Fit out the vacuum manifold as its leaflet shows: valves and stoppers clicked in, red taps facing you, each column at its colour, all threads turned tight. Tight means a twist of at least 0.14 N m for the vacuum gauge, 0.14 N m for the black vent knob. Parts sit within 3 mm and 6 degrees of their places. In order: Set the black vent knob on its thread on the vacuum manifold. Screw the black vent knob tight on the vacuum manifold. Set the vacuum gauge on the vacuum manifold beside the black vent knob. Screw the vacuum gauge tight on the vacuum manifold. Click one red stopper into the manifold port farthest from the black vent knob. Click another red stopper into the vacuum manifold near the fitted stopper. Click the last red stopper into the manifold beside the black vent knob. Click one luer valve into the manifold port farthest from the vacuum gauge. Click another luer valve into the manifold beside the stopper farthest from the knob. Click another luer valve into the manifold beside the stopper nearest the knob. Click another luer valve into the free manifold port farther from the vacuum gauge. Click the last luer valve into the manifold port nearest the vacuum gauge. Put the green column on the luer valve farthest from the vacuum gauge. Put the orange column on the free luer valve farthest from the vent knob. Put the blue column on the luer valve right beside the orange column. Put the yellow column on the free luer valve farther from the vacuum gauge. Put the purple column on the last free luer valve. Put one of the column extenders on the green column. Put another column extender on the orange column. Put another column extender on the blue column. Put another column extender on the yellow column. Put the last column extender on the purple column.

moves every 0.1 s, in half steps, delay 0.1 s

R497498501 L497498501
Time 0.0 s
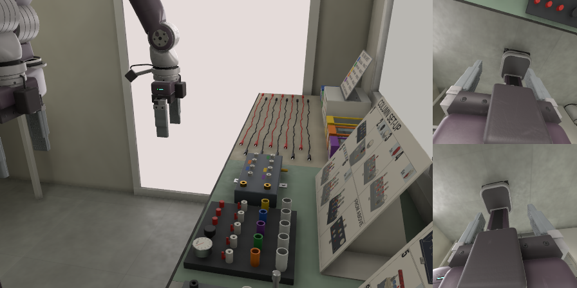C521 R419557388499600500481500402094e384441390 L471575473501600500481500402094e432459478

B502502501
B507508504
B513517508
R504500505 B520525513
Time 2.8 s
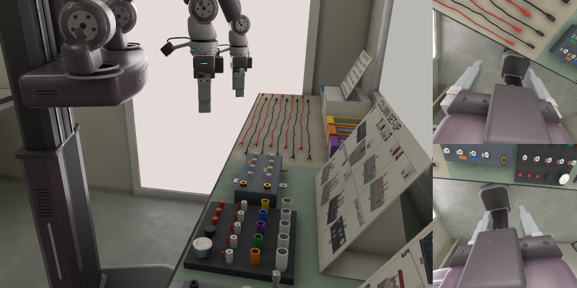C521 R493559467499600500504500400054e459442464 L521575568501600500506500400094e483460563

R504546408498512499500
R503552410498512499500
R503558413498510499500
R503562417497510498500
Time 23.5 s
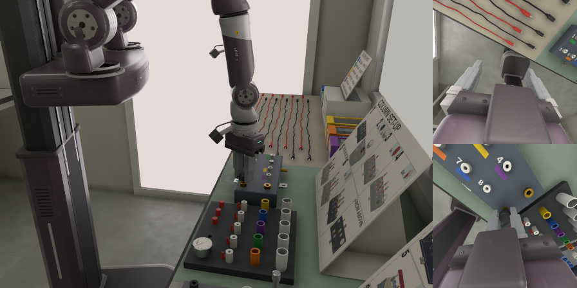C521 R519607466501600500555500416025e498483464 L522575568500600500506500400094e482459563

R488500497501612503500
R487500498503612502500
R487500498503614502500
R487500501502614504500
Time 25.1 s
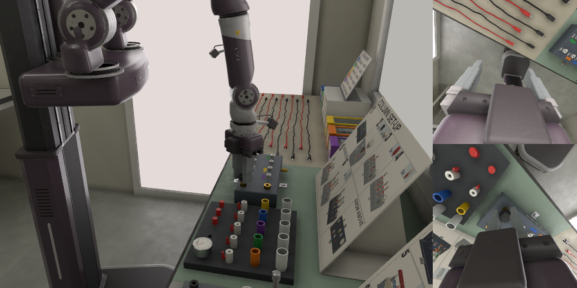C521 R518607465500600499453501588027e498483465 L521575568501600500506500400094e483459563

hold
R498498499500504500500
R500498500500492500500
R499498502500454500500
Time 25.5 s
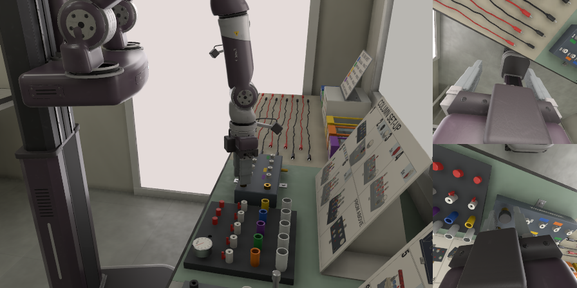C521 R518607465500600500472500596038e498483464 L521575568501600500506500400094e483459563

R497498501500414500500
R497498501500394500500
R498498499500388500500
R498498499498388499500
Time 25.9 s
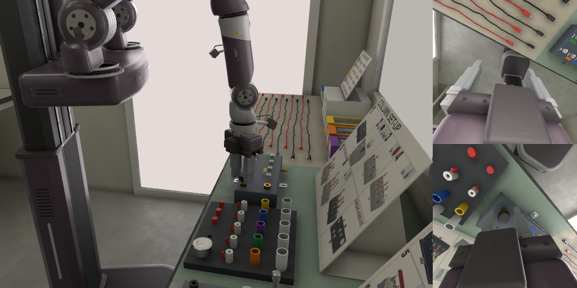C521 R518607466500600500429500571038e498483464 L521575568501600500506500400094e483459563

R498498499498390499500
R497498501500388500500
R500498500500388500500
R498498499500388500500
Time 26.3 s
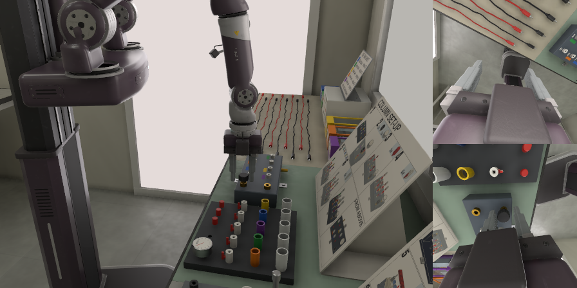C521 R518607465500600500401500487038e498483464 L521575568501600500506500400094e483459563

R498498499498388499500
R497498501498390499500
R499498502500388500500
R500500500499388502500
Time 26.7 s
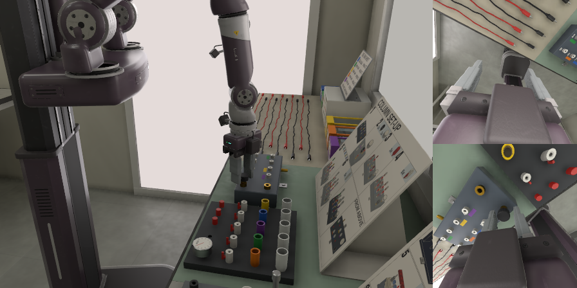C521 R518607465500600500441500419038e498483464 L521575568501600500506500400094e483459563

R498500499498388499500
R497498501498388499500
R497498501500390500500
R498498499499388502500
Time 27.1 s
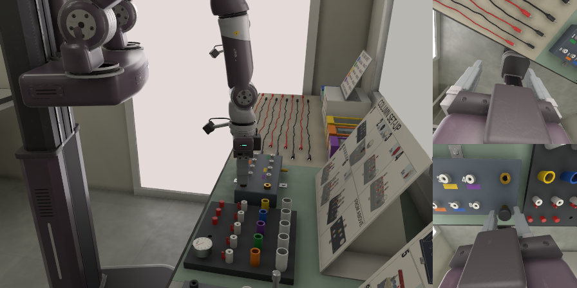C521 R518607465500600500508500400038e498483464 L521575568501600500506500400094e483459563

R498498499498388499500
R498498499498388499500
R497498501500388500500
R498498499500388500500
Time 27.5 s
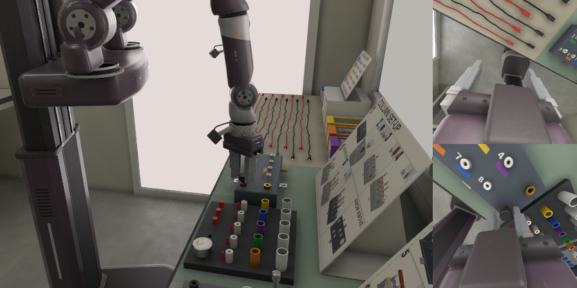C521 R518607465500600500583500445038e498483464 L521575568501600500506500400094e483459563

R498500499498388499500
R498500499498390499500
R497498501498388499500
R497498501500388500500
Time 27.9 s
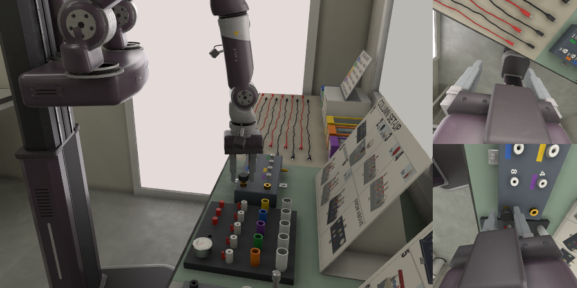C521 R518607465500600500598500522038e498483464 L521575568501600500506500400094e483459563

R498498499500388500500
R500498500498390499500
R500498500498394499500
R497498501500432500500
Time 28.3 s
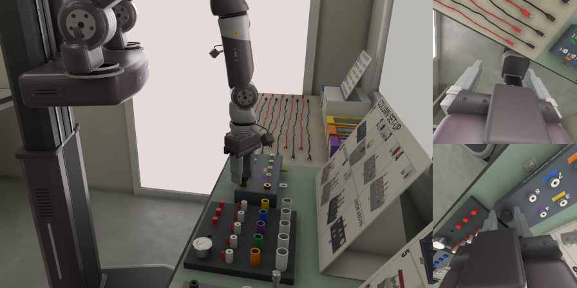C521 R518607465500600500552500586038e498484464 L521575568501600500506500400094e483459563

R497498501500474500500
R498498499
R498498499500500500482
hold
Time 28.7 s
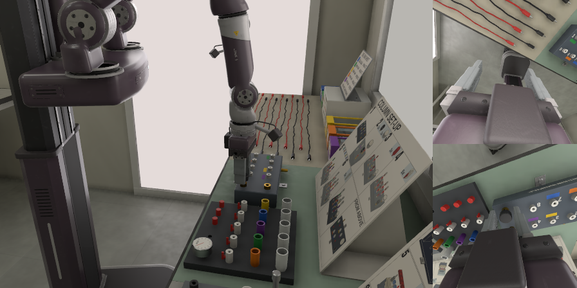C521 R518607465500600500533500595037e498483464 L521575568501600500506500400094e483459563

hold
hold
hold
hold
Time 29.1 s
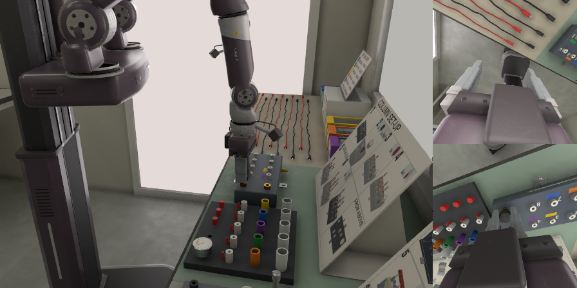C521 R518607466500600500533500595024e498483464 L521575568501600500506500400094e483459563

R497500498500544500500
R497500498500588500500
R497500498500608500500
R497500498502610501500
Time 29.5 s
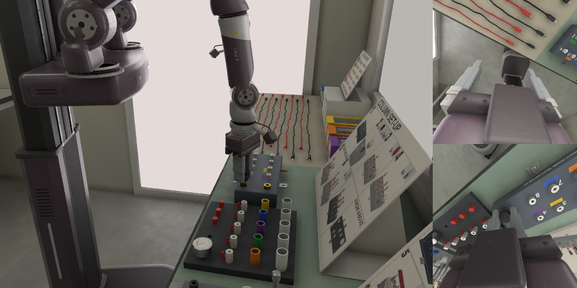C521 R518607466500600500573500568024e498483465 L521575568501600500506500400094e483459563

R495500497502610501500
R495500497500610500500
R493500496500608500500
R493500496500608500500
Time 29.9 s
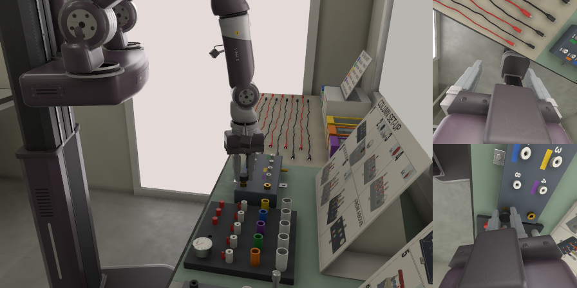C521 R518607466500600500600500497024e498483465 L522575568500600500506500400094e483459563

R492500494502610501500
R491500496502610501500
R491500496500610500500
R491500496501610503500
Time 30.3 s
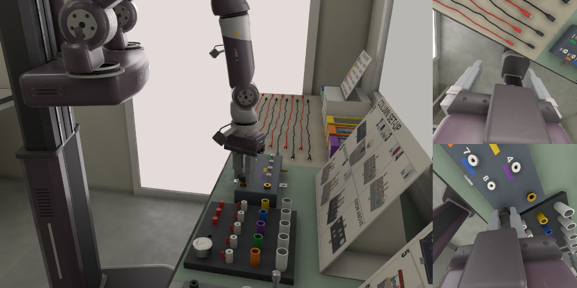C521 R519607466501600500576500435024e498483464 L522575568500600500506500400094e482459563

R488500497501612503500
R488500497502610501500
R487500498502610501500
R488500499501610503500
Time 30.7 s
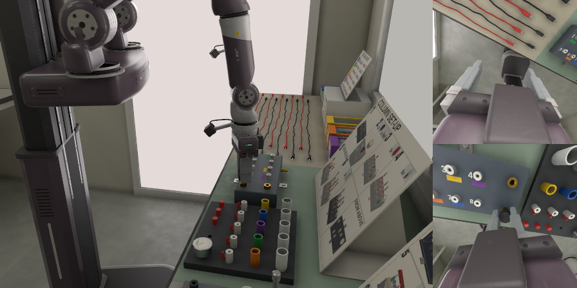C521 R519607465502600500507500400024e498483464 L522575568500600500506500400094e482459563

R488500499502608504500
R487500501503608502500
R487500501503610502500
R489500502503610502500
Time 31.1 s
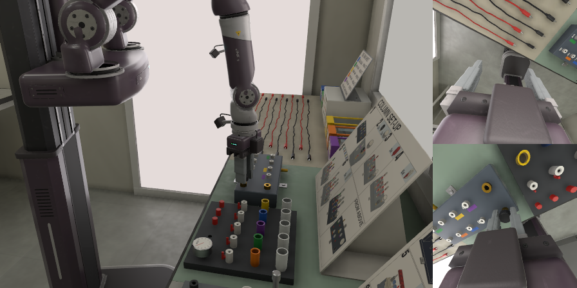C521 R519607465501600499427500431024e498483464 L522575568500600500506500400094e482459563

R489500502502608501500
R491500503502610501500
R491500503502610501500
R491500503502610501500
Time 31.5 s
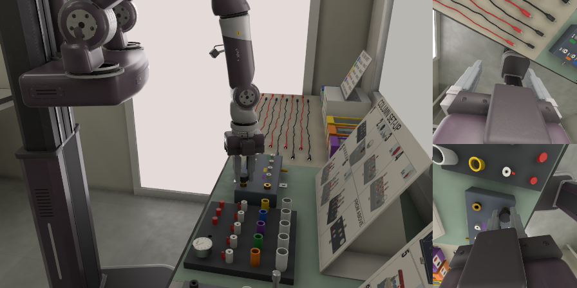C521 R518607465500600499400500502024e498483464 L521575568501600500506500400094e482459563

R492500504503610499500
R492500504503610499500
R493500503503610499500
R495500504502602501500
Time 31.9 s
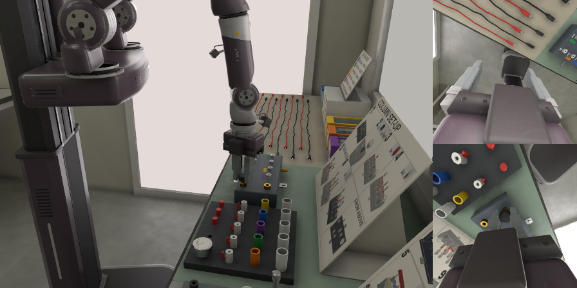C521 R518607465500600500430501572024e498484464 L521575568501600500506500400094e482459563

R495500504502566501500
R496500502502528501500
hold
R494500501500504500500
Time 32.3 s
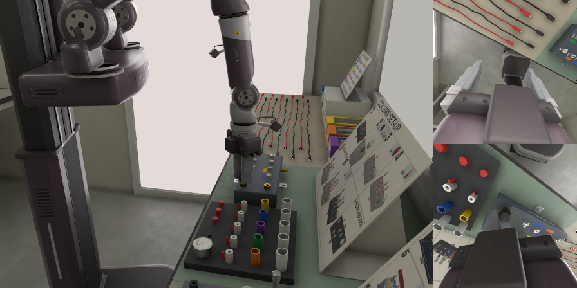C521 R518607465500600500453500588024e498484464 L521575568501600500506500400094e483459563

hold
hold
R494500501500522500500
R494500501500538500500
R494500501500532500500
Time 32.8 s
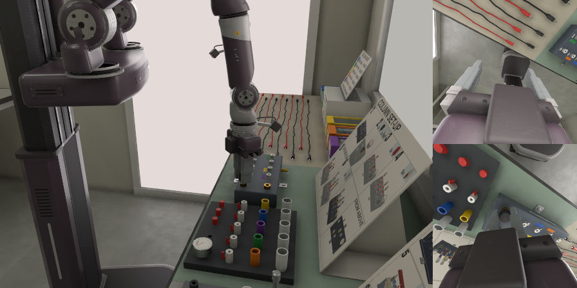C521 R518607465500600500461500592025e498484464 L521575568501600500506500400094e483459563

hold
hold
hold
R497500501500504500517
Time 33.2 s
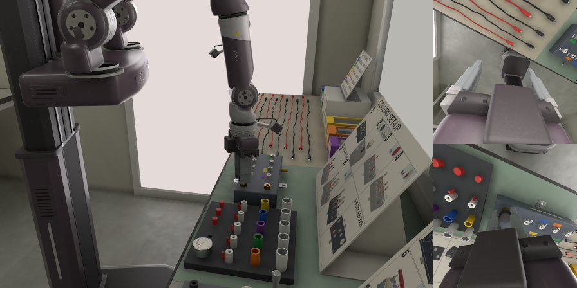C521 R518607465500600500469500595025e498484464 L521575568501600500506500400094e483459563

hold
hold
R499498502
R499498502500500500500
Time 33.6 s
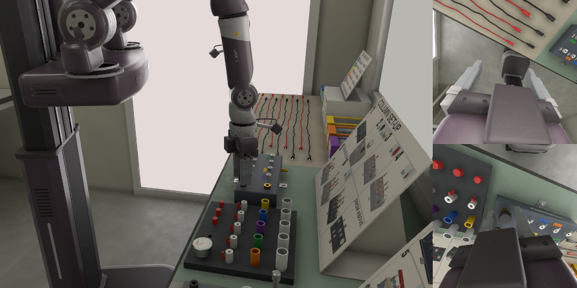C521 R518608465500600500471500596042e498484464 L521575568501600500506500400094e483459563

hold
R498498499
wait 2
R498474499
R497452493500492500500
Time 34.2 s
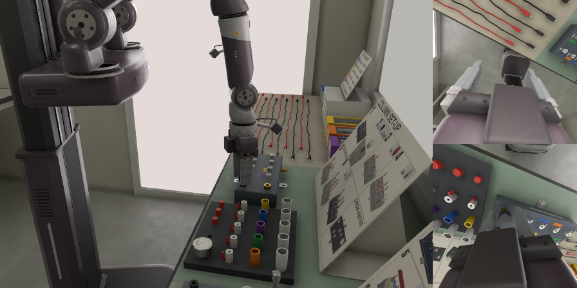C521 R518607465500600500471500596042e498484465 L521575568501600500506500400094e483459563

R484456463500456500500
R469476431499416502516
R463490412499394502500
R462498407499390502500
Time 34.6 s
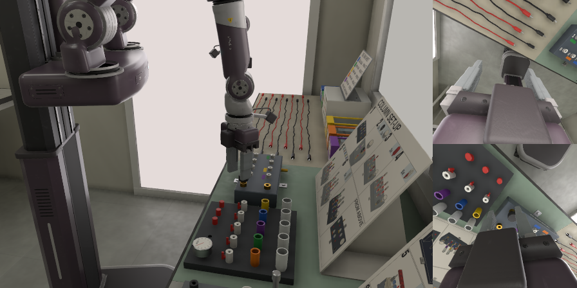C521 R513600454500600500428500570058e494476455 L521575568501600500506500400094e483459563

R462502407500388500500
R461504408497388501500
R460504410497390501500e478504429
R460506410497390501500e474508427
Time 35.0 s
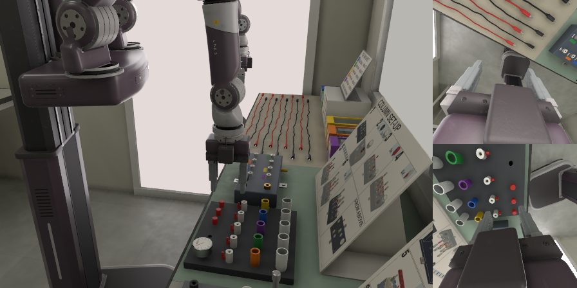C521 R506600437500600500400500507058e492475443 L521575568501600500506500400094e483459563

R461508408499390502500e472510428
R461510408499390502500
R462512409497390501500
R463514412497392501500e471518432
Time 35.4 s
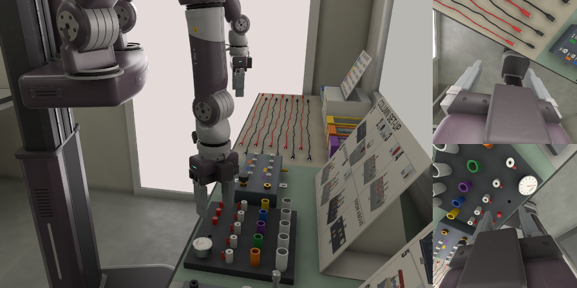C521 R498603416500600500433500426058e485478424 L521575568501600500506500400094e482460563

R469516428499410502500e471522447 Le502502501
R477514445499432502500
R485508468498460499500
hold
